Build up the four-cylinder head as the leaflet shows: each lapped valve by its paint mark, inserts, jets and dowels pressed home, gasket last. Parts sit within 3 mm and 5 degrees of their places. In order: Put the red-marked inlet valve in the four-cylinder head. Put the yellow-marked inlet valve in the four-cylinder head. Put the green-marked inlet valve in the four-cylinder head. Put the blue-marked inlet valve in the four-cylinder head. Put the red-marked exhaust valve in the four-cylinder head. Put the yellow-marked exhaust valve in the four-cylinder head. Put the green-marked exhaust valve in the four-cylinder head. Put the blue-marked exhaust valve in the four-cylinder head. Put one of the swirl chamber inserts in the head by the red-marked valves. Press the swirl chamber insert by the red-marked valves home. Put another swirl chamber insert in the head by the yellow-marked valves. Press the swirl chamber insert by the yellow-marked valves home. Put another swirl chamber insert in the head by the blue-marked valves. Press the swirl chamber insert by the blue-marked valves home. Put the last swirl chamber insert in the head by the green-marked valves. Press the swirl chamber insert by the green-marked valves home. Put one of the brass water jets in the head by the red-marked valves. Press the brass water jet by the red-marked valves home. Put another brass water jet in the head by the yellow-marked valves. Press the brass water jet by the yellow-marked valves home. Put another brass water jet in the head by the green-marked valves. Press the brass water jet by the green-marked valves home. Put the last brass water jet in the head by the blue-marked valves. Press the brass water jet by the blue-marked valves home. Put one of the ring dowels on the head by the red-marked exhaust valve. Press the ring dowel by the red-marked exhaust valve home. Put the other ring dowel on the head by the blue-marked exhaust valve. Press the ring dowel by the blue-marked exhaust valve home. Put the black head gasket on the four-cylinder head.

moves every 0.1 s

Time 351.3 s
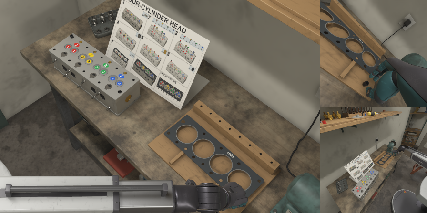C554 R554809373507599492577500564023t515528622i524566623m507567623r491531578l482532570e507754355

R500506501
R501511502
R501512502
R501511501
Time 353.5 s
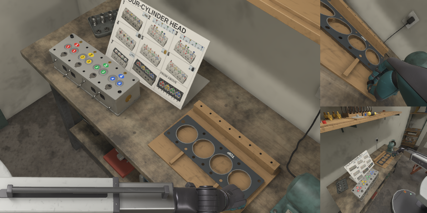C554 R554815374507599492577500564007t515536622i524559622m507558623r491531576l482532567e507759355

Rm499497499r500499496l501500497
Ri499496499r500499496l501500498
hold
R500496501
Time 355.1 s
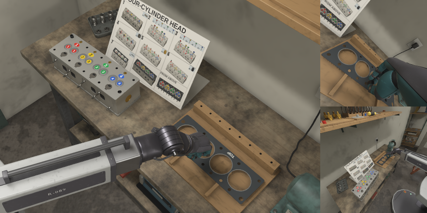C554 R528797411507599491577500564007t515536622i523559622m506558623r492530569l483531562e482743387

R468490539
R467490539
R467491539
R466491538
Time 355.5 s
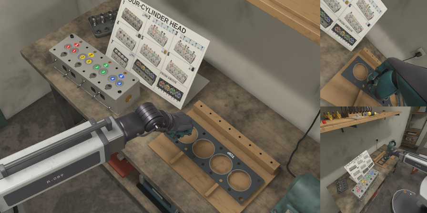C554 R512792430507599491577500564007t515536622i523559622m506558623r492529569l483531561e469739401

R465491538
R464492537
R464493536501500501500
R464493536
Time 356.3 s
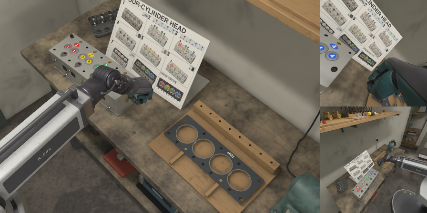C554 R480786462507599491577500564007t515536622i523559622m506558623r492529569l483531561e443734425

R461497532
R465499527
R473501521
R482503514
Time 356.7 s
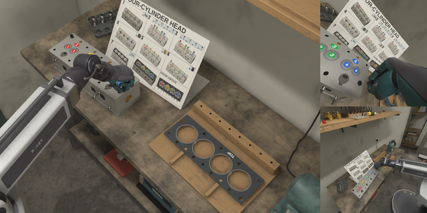C554 R465785474507599492577500564007t515536622i523559622m506558623r492529569l483531561e431734435

R490504507
R497503503
hold
hold
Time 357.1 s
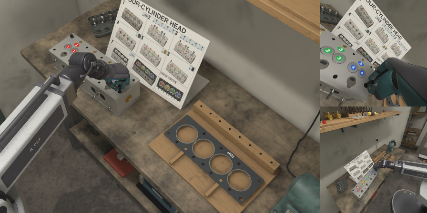C554 R462786476507599492577500564007t515536622i523559622m506558623r492529569l483531561e429735437

hold
hold
R501500499
R502500498
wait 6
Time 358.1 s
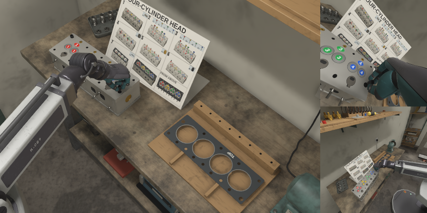C554 R462787476506599492577500564007t515536622i523559622m506558623r492529569l483531561e429735436

R500504500
R498508499
R499508499
R501505500
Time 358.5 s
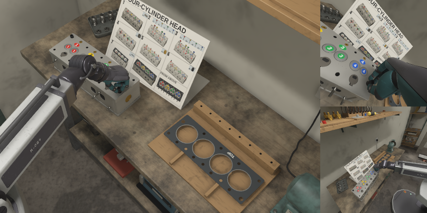C554 R461789475506599492577500564007t515536622i523559622m506558623r492529569l483531561e428737436

R502503500
R501503500
R501503500
Rt500505498i500496499m500497498
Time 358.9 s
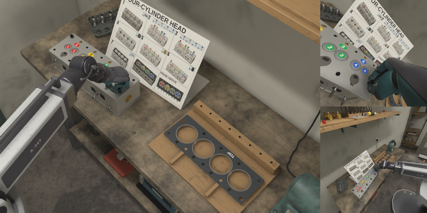C554 R461790476507599492577500564007t514537622i523559622m506557623r492529569l483531561e429738436

R501501499t500504498r499500499l500500502
Rr499500500
hold
hold
Rt500503500i500499500m500499500
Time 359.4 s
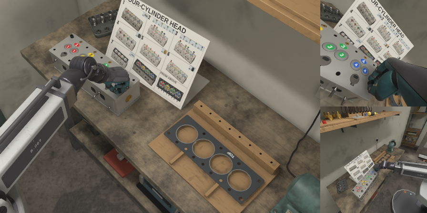C554 R461791476507599492577500564007t514536622i524558622m506557622r492529570l482531562e429738436

Rt500500501i500501500m500500501l500500499
Rt500499500m500501500
hold
Rt500499499i500501500m500501499
Rt500498499i500502500m500502499l501500501
Rt500495500i500506500m500506500r500500501
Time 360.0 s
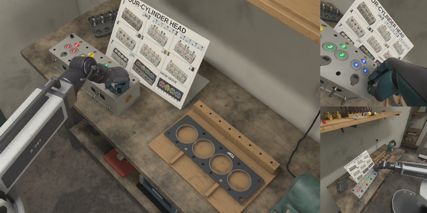C554 R461791476506599492577500564010t514534622i524560622m506559622r491529569l482531561e429738436

Rt501494500i500506500m500508500r500501503l501500504
Rt501496500m500505501r500502504l500501506
Rr500502504l500501506
Rr500501503l500501505
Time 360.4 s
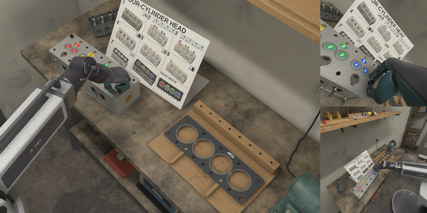C554 R461791475506599492577500564022t515529622i524566623m506566623r491531574l482531566e429738436

Rr500500502
Ri499500500r500500502
Rl500501502
Rr500500502l500501502
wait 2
R501494500
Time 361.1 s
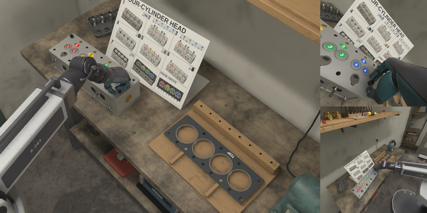C554 R461790475506599492577500564022t515529622i523566623m506566623r492531578l482532570e429738436

R502488500
R504489502501500498500
R507493505503500497500
R510497507504500496500
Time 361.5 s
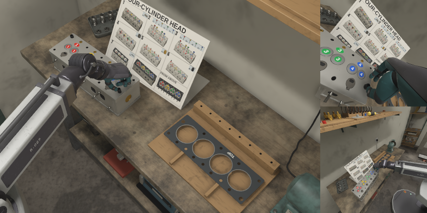C554 R463786477509599495577496564022t515529622i523566623m506566623r492531578l482532570e429736436

R512499507504500495500
R508500505
R503501502
R502502500
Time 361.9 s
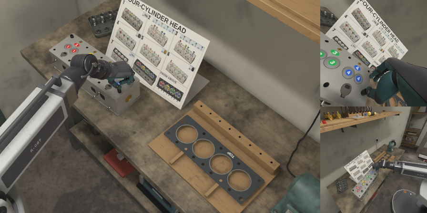C554 R466787479513599497576492564021t515529622i523566623m506566623r492531578l482532570e429737437

R502504499
R502505500
R502506501
R500505501t502498501
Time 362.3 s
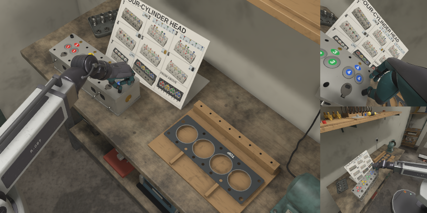C554 R466787479513599497576491564021t512530621i523566623m506566623r492531578l482532570e430738437

R499505500
R500505499t504498502
R501505497t506497502
R503506497t506495503
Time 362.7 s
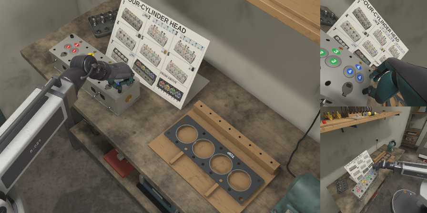C554 R465788479513599497576492564018t513533621i523566623m506566623r492531578l482532570e429738437

R504506499t506494503
R504506501t506493503
R503507503t506493503
R501508502t506493502
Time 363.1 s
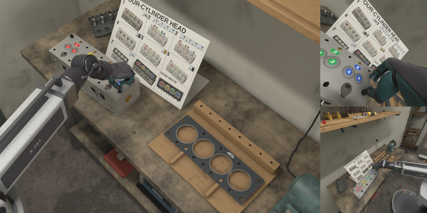C554 R466787479513599497576492564020t513531622i523566623m506566623r492531578l482532570e430738438

R499509501
R499509499t508493502
R500509498t509492503
R502509498t510491503
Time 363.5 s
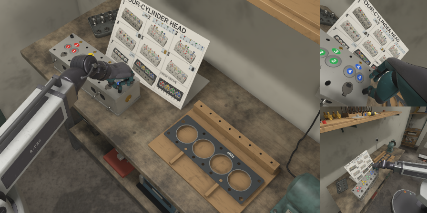C554 R465788479513599497576492564018t513533621i523566623m506566623r492531578l482532570e429738437

R503508499t510490504
R502507500t510489504
R501505501t510489504
R500504501t510488503
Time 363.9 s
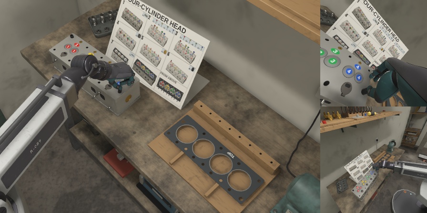C554 R466787479513599497576492564020t514531622i523566623m506566623r492531578l482532570e430738437

R500502500
Rt510488503
R500504500t508490502
R500506500
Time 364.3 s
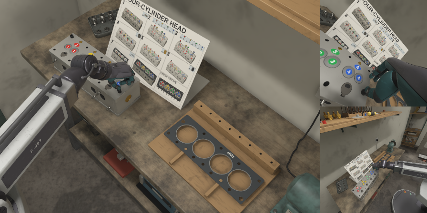C554 R466787479513599497576492564023t518528623i523566623m506566623r492531578l482532570e429738437

R500510500t505492501
R500512500
R501514500t504492502
R502514500t504491502
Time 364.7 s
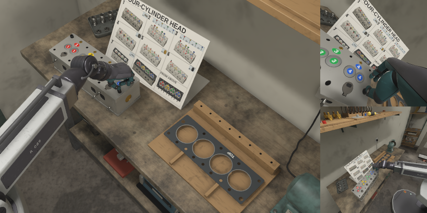C554 R465788479513599497576492564021t517530621i523566623m506566623r492531578l482532570e430738437

R502513500t503490503
R501510500
hold
R501506499t502490503
R501502499
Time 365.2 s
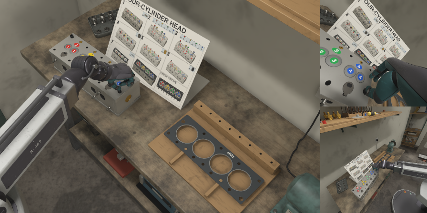C554 R465789479512599497576492564022t517529622i523566623m506566623r492531578l482532570e430739437

R501500500
R500498499t501491503
R500496498
R500494498t500492502
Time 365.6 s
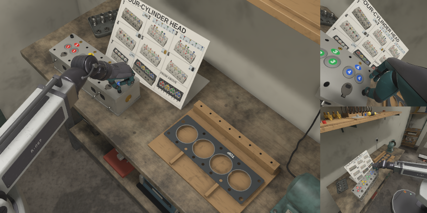C554 R466787479513599497576492564026t517525624i523566623m506566623r492531578l482532570e429738437

R500496499t499493501
Rt498503499
Rt498507498
Rt498508498
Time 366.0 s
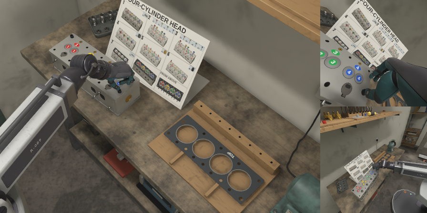C554 R465787479513599497576491564025t516525624i523566623m506566623r492531578l482532570e429737437

R503500499500501500500t499505498
R509497494500504500500t500499499i500504500m500504500
R516494489499507500500t500494499i500507500m500507500
R527496482499511500500t500490500i500511500m500510500
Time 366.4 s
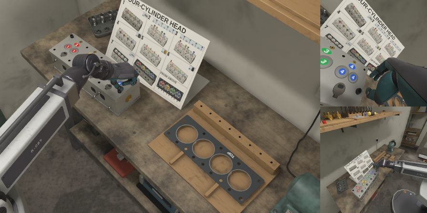C554 R470785476513599496581492558031t515525622i523571624m506571623r492531578l482532570e431736436

R535500477498515500500t500489500i500511499m500511500
R538503475498518500500t500488500i500511499m500511500
R539505475498519500500t500488500i500511500m500511500
R538507476498519500500t500488500i500511500m500511500
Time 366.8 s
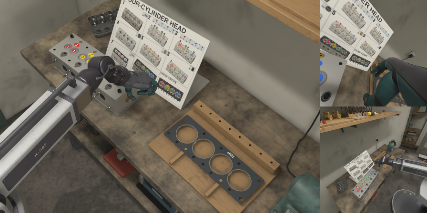C554 R486786465511599490593493535059t515510622i523585623m506584623r492531578l482532570e441736435

R536508477497519501500t500489500i500511499m500511500
R535508477497519501500t500489500i500510498m500511500
R534509477498519500500t500489500i500510498m500511500
R534509478498519500500t500489500i500510497m500512500
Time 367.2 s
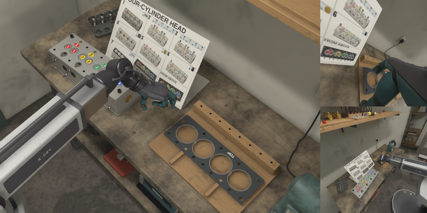C554 R500790455506599485600495508086t515497622i523598621m506598623r492531578l482532570e453739437

R534510478497519501500t500491500
R534511478497519501500
R533511478498519501500
R534511478498519501500
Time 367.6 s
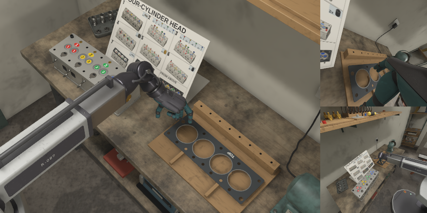C554 R513794446499598481598497480093t515490622i523603619m506605623r492531578l482532570e467742438

R535512478498518502500
R535514477499518502500
R535515476499519501500
R536517476498519501500
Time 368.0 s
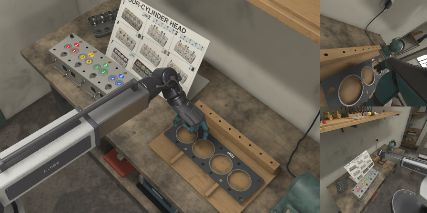C554 R526800437492598481590499457093t515490622i523603619m506605623r492531578l482532570e485747438

R536518476498518502500
R530518480499515502500
R523518485500511501500
R514514491500507500500
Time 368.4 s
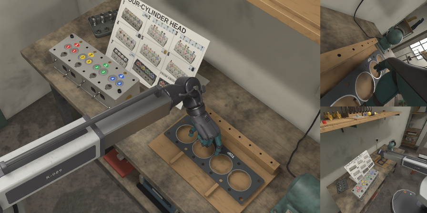C554 R539808428485597482578501437093t515490622i523603619m506605623r492531578l482532570e502753437

R506508496
R502503498499501500500
hold
R500500499500500500500
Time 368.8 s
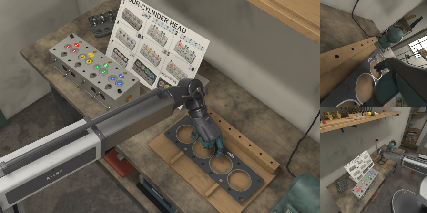C554 R540810428485597482576500436093t515490622i523603619m506605623r492531578l482532570e504755437

hold
hold
R501500500
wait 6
R500500500
hold
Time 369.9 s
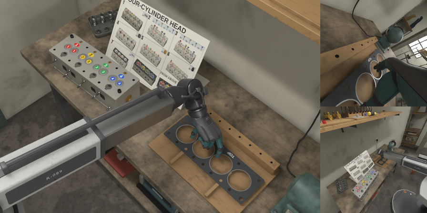C554 R540810428485597482577500436093t515490622i523603619m506605623r492531578l482532570e504755437

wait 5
Rt501496498i498502499m498499500r499499498l501499498
hold
Rt501497499r500499498
Ri500502499m499499500r500499498l501499498
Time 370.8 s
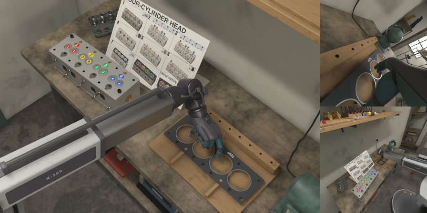C554 R540810428485597482577500436093t516486621i522606618m504604623r491530576l482531567e504755437

Rr500499498
Rt500501500m500499500r500499498
Ri500502499m500499500r500499498l501499499
Rm500499500r500499498l501499499
Rm500499500r500499498l501499499
Ri500502499m500499500r500499498l501500498
Rm500499500r500499498
Rm500499500r500499498l500500499
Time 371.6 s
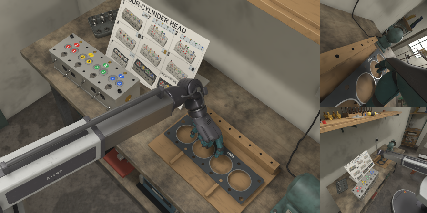C554 R540810428485597482577500436093t516487621i522609617m504602623r491528573l483529564e504755437

R500501499r500498495
R501507499
R501512499
R501514499l501500501
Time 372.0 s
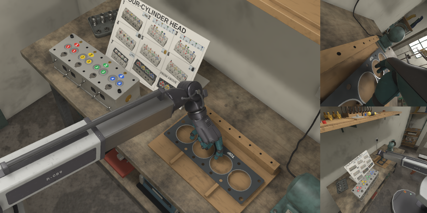C554 R540813428485597482577500436093t516487621i522609617m504602623r492527571l482529563e504758437

R501512499
R501508500
R501505500
hold
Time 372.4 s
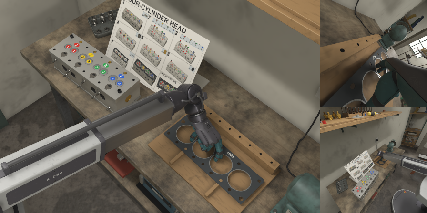C554 R540816428485597482577500436093t516487621i522609617m504602623r492527571l482529563e504761437

R500501499
hold
hold
Rm500493500
Rm500486501
